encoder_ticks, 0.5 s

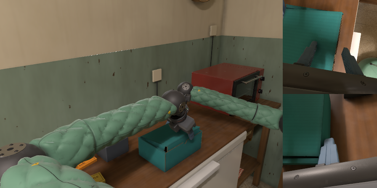R joints 38 54 -30 92 -71 86 -69, 777 -383 83, -4 77 -64, 100 5 0, 0. L joints 86 12 -92 106 -102 55 -4, 634 -299 131, 6 -54 -84, -98 13 -16, 57. Torso joints 668. Base. Camera 230 390 594, 64 -69 -35, -74 -67 -3
2481,2660,1710,3094,1240,3030,1259,0,3027,2185,1000,3249,889,2679,2003,57,668,0,0,2048

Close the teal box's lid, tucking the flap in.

2481,2660,1711,3095,1241,3030,1259,0,2990,2174,1035,3182,1084,2732,1935,57,668,0,0,2048
